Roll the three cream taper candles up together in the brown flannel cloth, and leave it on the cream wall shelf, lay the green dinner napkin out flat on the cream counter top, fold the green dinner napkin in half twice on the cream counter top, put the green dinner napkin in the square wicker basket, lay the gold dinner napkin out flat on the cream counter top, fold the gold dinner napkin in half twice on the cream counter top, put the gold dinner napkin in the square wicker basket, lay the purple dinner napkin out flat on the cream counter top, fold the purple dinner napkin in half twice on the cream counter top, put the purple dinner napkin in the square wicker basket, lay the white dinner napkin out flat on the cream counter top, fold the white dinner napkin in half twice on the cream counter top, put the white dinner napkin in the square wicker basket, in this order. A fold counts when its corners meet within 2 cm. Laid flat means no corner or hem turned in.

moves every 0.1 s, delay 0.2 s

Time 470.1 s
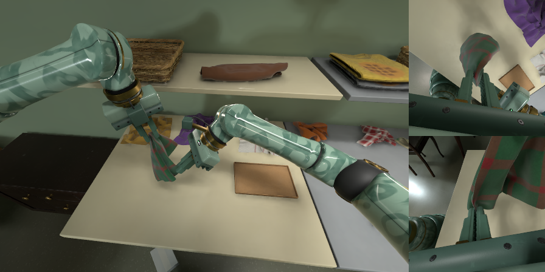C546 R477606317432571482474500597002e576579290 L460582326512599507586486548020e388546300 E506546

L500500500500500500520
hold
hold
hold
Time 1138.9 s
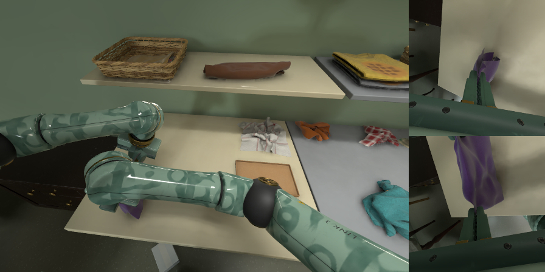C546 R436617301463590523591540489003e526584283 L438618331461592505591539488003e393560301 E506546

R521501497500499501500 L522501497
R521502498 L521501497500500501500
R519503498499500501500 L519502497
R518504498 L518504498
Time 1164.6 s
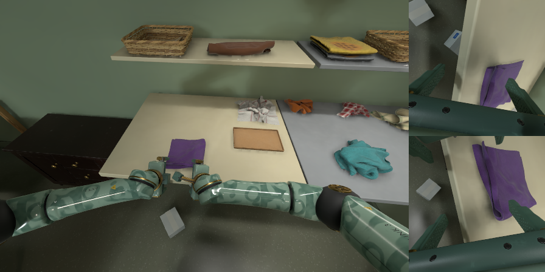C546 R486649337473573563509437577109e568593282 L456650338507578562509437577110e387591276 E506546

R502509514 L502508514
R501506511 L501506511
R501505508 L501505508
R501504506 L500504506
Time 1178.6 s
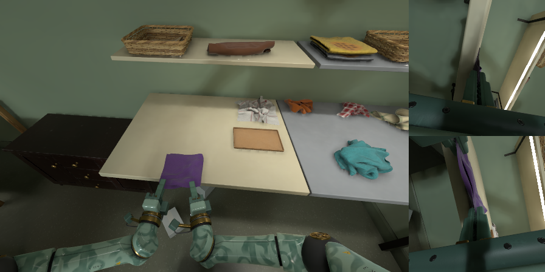C546 R485646327478509597501400509002e561610262 L456647329512510599501400510003e391605254 E506546

R500486503492501501500 L501486502493502500500
R501486503492500501500 L501486503493501501500
R501486504492499502500 L500486505492500501500e492491509
R501485506491500502500 L500485506491499501500e494491510
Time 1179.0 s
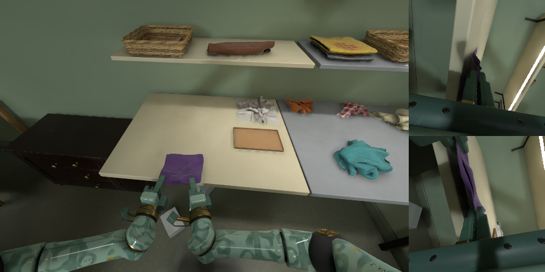C546 R485641328479519596503402520002e564609264 L456642330514520597502402520003e387602255 E506546

R501485508491500501500 L500485507491499501500
R501484509491499500500e505490513 L500484508491499501500
R501484509490499501500 L501483508490499501500
R501483510490499501500 L501481509490499501500
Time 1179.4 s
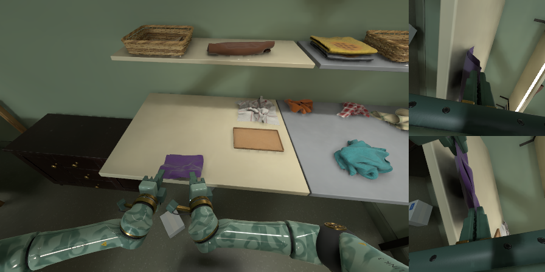C546 R486635331478531593505406533002e568607267 L456636333512532594504405532003e384598259 E506546

R501482510491499501500 L501481509490500501500
R501481510491500501500 L501481508491500501500
R501480510491500501500 L501480509491499501500
R501477510491499501500e500487514 L501477510491499501500
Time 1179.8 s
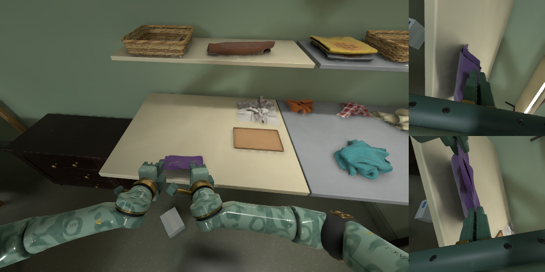C546 R486628335476543587506411546002e570602272 L457628337511546588505411545003e383595264 E506546

R501474511492500501500e499485516 L502474511492500501500
R502471513492500500500 L502471512492500501500
R502469514492500500500 L501469513492500501500e506489524
R501469513493500501500 L502469512492500501500
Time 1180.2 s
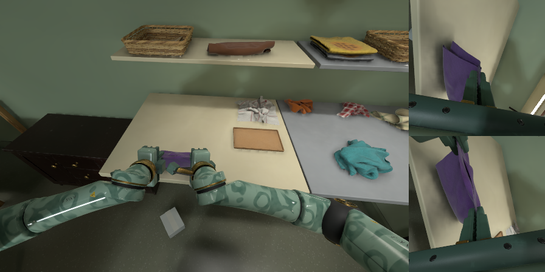C546 R487618340475554581507418557002e570597278 L457618341509556582507417556003e385593271 E506546

R501473511493500501500 L502472511493500500500
R501480508494500500500 L501479508494500500500
R501486505495500500500 L500487505495500501500
R500492503 L500493503497500501500
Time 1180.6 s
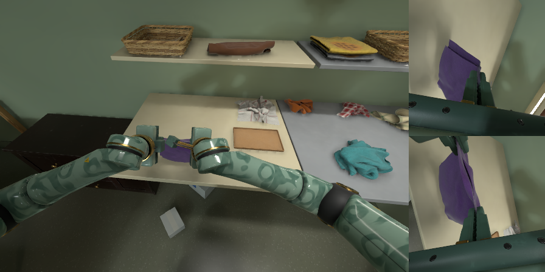C546 R487605345474562574508425566002e568591284 L458606347509565575507424565003e388589281 E506546

R500497501
hold
hold
L500500499
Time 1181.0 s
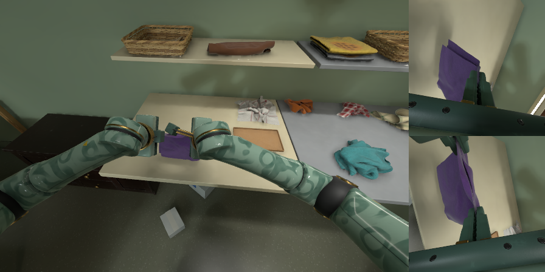C546 R487601347474565571508428569002e566588286 L458602348508569572508428569003e390587284 E506546

hold
hold
hold
hold
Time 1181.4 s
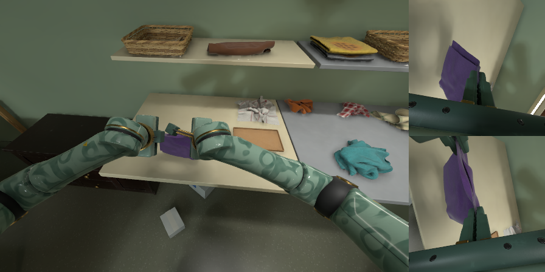C546 R487601347474565571508428569002e566589286 L458602348508569572508428568003e390587284 E506546

hold
hold
hold
hold
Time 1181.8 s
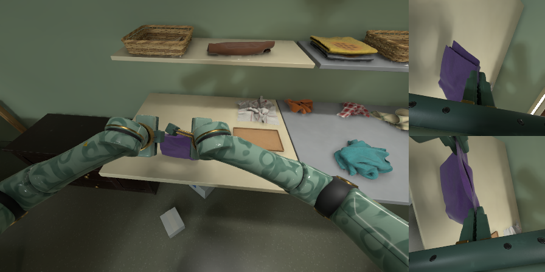C546 R487602347474565571508428569002e566589286 L458602348508569572508428568003e390587284 E506546

hold
hold
hold
hold
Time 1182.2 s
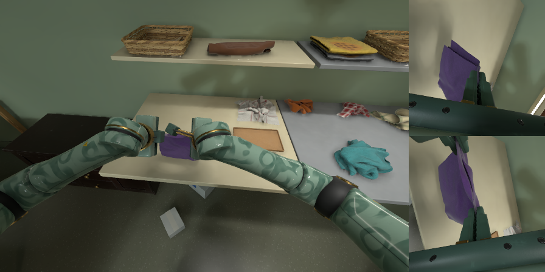C546 R487602347474565571508428569002e566589286 L458602348508569572508428568003e390587284 E506546

hold
hold
hold
hold
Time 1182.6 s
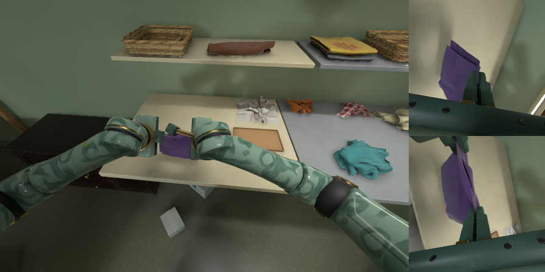C546 R487602347474565571508428569002e566589286 L458602348508569572508428568003e390587284 E506546

hold
hold
hold
R500494500 L500494500
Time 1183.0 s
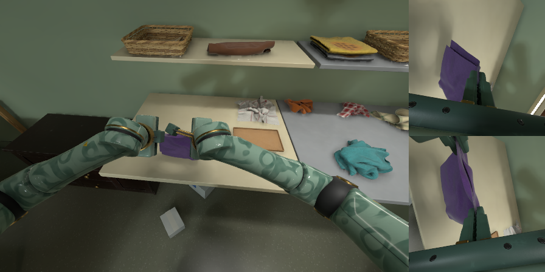C546 R487602347474565571508428569002e566589286 L458602348508569572508428568003e390587284 E506546

R500488500501500500500 L500488500501500499500
R500479501 L499479501
R499471501502500500500 L499471501502500500500
R499463502502500499500 L499464502502500500500
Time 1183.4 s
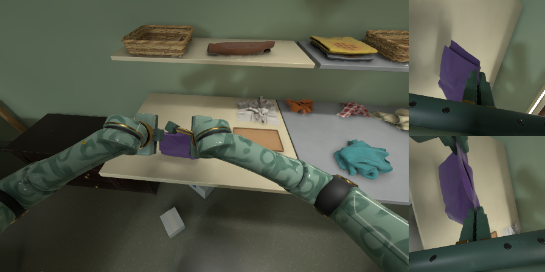C546 R487599347474565572508428568002e566588286 L458600348508568572508427568003e390586285 E506546

R499458502502500499500 L499458502502500500500
R499454503503500500500 L499453502502500500500
R499451503503500500500 L499450502502500500500
R500450502502500500500 L499450502502500500500
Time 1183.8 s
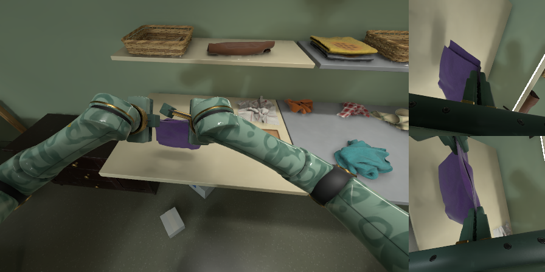C546 R487584348474563573508426567002e563582291 L458585349509566574508425566003e391581290 E506546

R499450502503501499500 L499451502503500500500
R499453502503501499500 L499453501503500500500
R500456501503500500500 L500455501503500499500
R501457501504500500500 L500457501504500499500e505473511
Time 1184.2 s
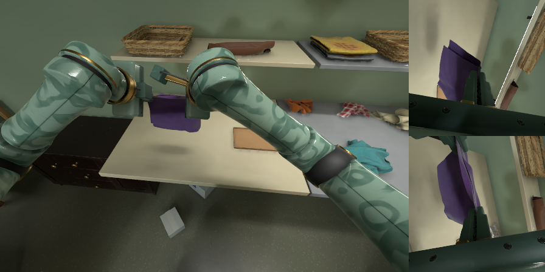C546 R487563349474560576508423563002e558571296 L457564350509563577508423563003e393568299 E506546

R501457501505500499500 L501457500505500499500e505474509
R501456501506500499500 L501455500505500500500e506471509
R501453500506500500500 L501453500506500500500
R502453500506500500500 L501452500507500499500
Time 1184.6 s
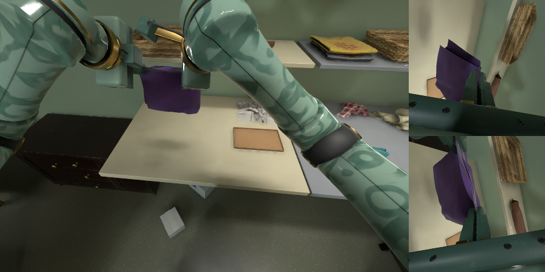C546 R487544350475556579507420559002e555560300 L457545351509559580507419558003e395555303 E506546

R502453501506500499500 L502452500507500499500
R502455501507500499500 L502455500506500499500
R502458500507500499500 L501458500506500499500e505473501
R501464500506500500500 L501463500506500500500e503478500
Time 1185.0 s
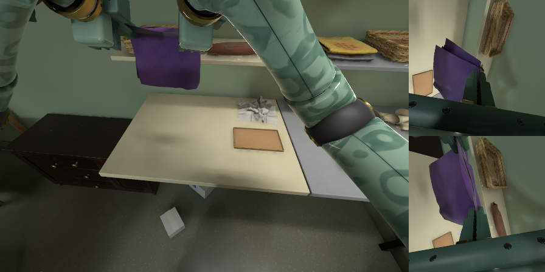C546 R487524350475549583506415552002e552547302 L458524352510551585506414551003e397542306 E506546

R501470500506500500500 L501469500506500500500
R501478500505500500500 L501478500506500499500
R501485500504500500500 L501486499505500499500
L500493499
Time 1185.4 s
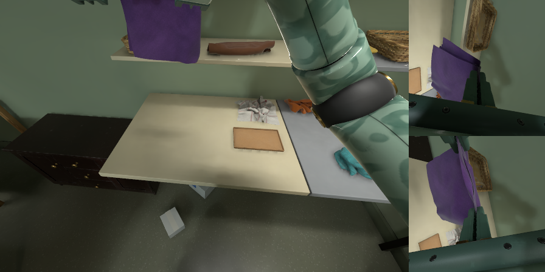C546 R488508351476542588505410544002e551537302 L458508352510544589505410544003e400532306 E506546

hold
hold
hold
hold
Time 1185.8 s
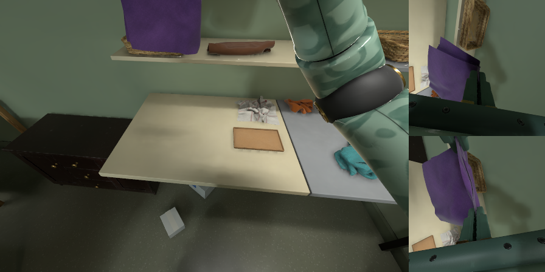C546 R488504351475539589505409541002e551535301 L458504352510540591505409540003e400531307 E506546

R500499499
B501500500
B503500500
B506500500
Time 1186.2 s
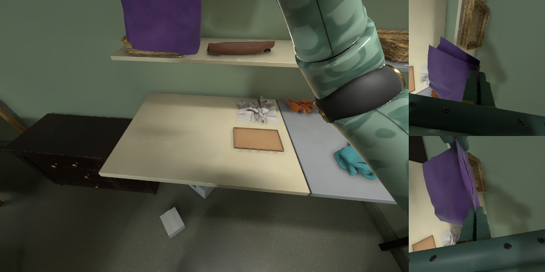C546 R488504351475539589505409541002e551535301 L458504352510541591505409540003e400531307 E506546

B509500500
B512500500
B514500500
B517500500
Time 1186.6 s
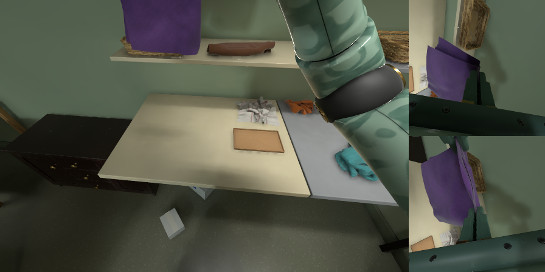C546 R488504351475539589505409541002e551535302 L458504352510540591505409540003e400531307 E506546

B519500500
B521500500
B523500500
B524500500
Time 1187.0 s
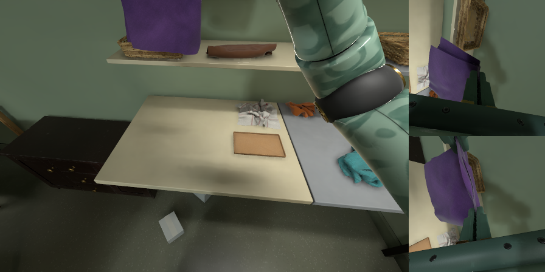C546 R488504351475539589505409541002e551535302 L458504352510540591505409540003e400531307 E506546

B525500500
B526500500
B527500500
B527500500
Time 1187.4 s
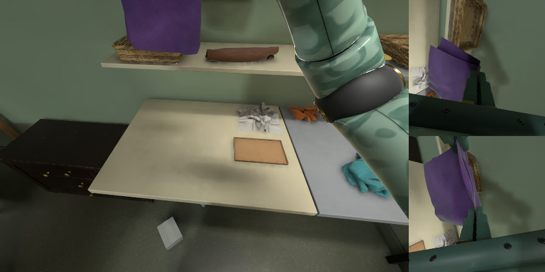C546 R488504351475539589505409541002e551535301 L458504352510541591505409540003e400531307 E506546

B527500500
B526500499
B525500499
B524500500
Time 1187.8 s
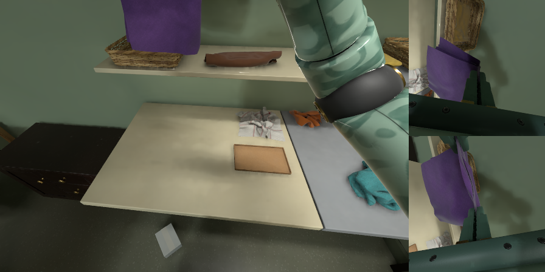C546 R488504351475539589505409541002e551535301 L458505352510541591505409540003e400531307 E506546

B523500500
B522500500
B520500500
B517500500
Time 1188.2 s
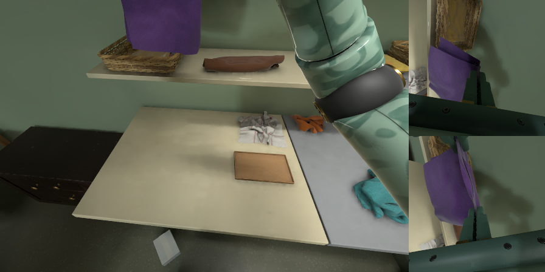C546 R488504351475539589505409541002e551535301 L458504352510541591505409540003e400531307 E506546

B514500500
B512500500
B510500500
B507500500
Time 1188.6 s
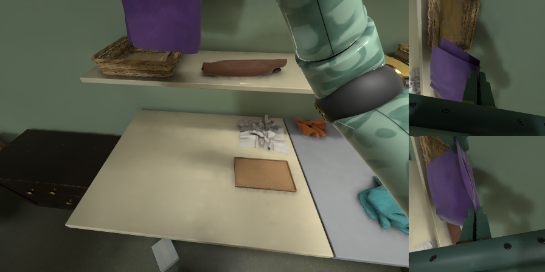C546 R488504351475539589505409541002e551535301 L458505352510541591505409540003e400531306 E506546

hold
B501500504
B500500516
B500500533
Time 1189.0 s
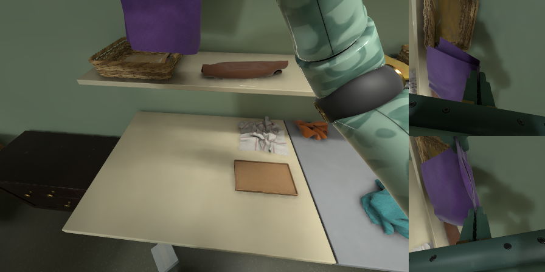C546 R488504351475539589505409541002e551535301 L458505352510541591505409540003e400531306 E506546

R499500500 B500500548
B500500558
B500500562
B500500561
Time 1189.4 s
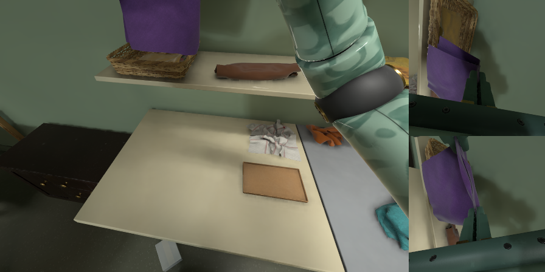C546 R488504351475539589505409541002e551535301 L458505352510541591505409540003e400531306 E506546

B500500552
B500500538
B500500519
hold
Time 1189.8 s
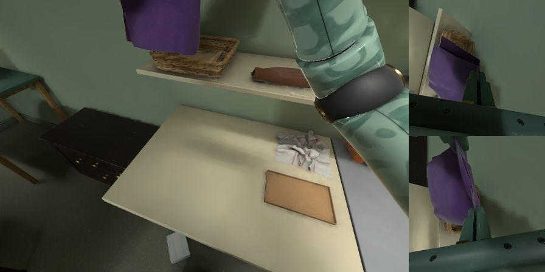C546 R488504351476539589505409541002e551535301 L458504352510540591505409540003e401531307 E506546

hold
hold
hold
hold
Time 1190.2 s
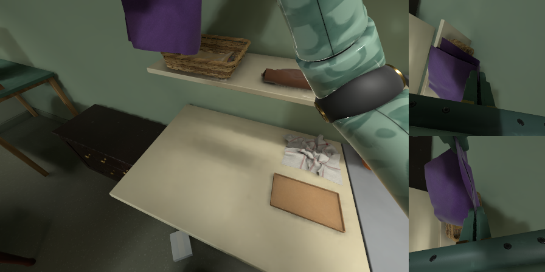C546 R488504351475539589505409541002e551535301 L458504352510541591505409540003e400531307 E506546

hold
hold
hold
hold
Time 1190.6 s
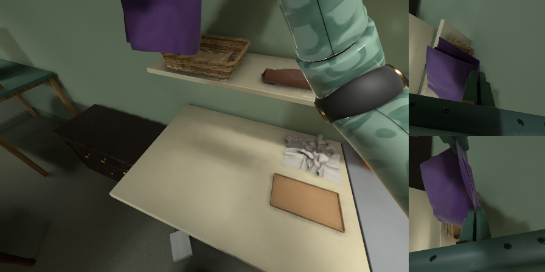C546 R488504351475539589505409541002e551535301 L458504352510541591505409540003e400531307 E506546

hold
hold
hold
hold
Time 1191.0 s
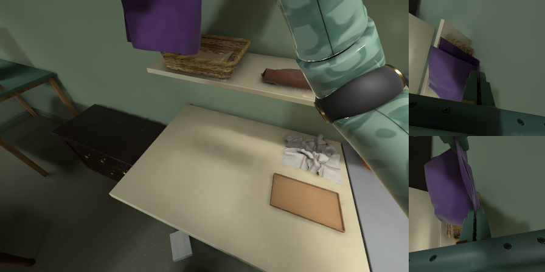C546 R488504351475539589505409541002e551535301 L458504352510541591505409540003e400531307 E506546

hold
hold
hold
hold
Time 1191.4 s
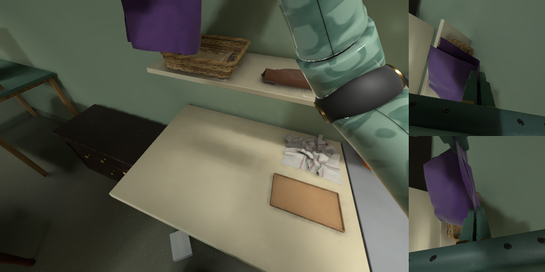C546 R488504351475539589505409541002e551535301 L458504352510541591505409540003e400531307 E506546

hold
hold
hold
hold
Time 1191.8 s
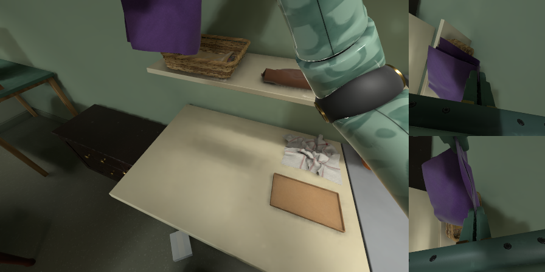C546 R488504351475539589505409541002e551535301 L458504352510541591505409540003e400531307 E506546

hold
hold
hold
hold
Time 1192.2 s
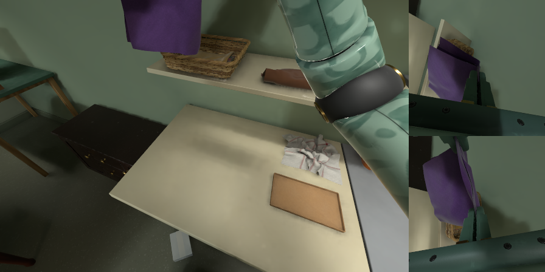C546 R488504351475539589505409541002e551535301 L458504352510541591505409540003e400531307 E506546

R502499502501501500500 L502499502501501500500
R504498505502503499500 L504499506502502500500
R506498510503504499500 L506498512503503499500
R508498514503504499500 L508497518503504499500
R511497517503504499500 L510497522503505499500
R513496520504505499500 L513497525504505499500
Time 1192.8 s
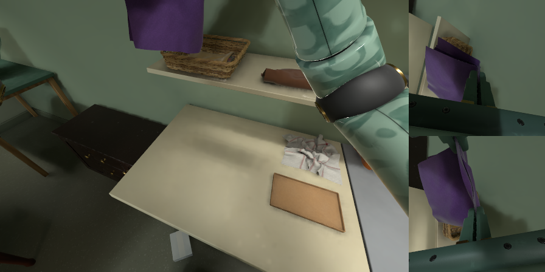C546 R489503353479537591506408539002e551535301 L460504355513539591505408538003e403534308 E506546

R514496522504505499500 L514496528504504499500
R514497524504505499500 L514496530504504499500
R514497524504505500500 L514496530505505499500
R514496524504505500500 L514497530505505499500
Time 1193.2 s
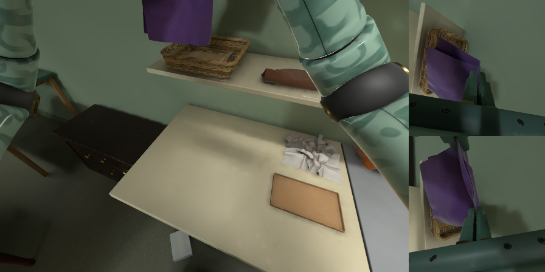C546 R495502362486533593507406534002e553534301 L465503366520535592507406534003e410540312 E506546

R513497524504504499500 L514497529505505499500
R513497523504504499500 L513497527504505499500
R511499521504504499500 L513499525504504499500
R510501520503503499500 L511500524504503498500
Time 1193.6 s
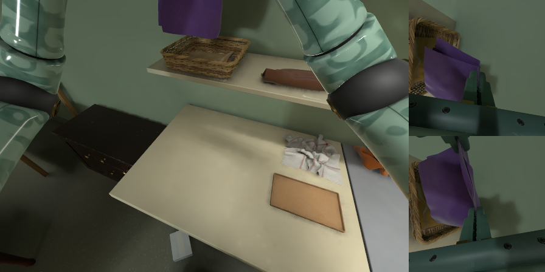C546 R501501373493528596508404528002e555533301 L472502379527530592508405529003e417543313 E506546

R510503521503503499500 L511503524504503498500
R509505522503503499500 L511504524504503499500
R509507522503503499500 L511506525503503499500
R509508521503502499500 L511507524503503499500
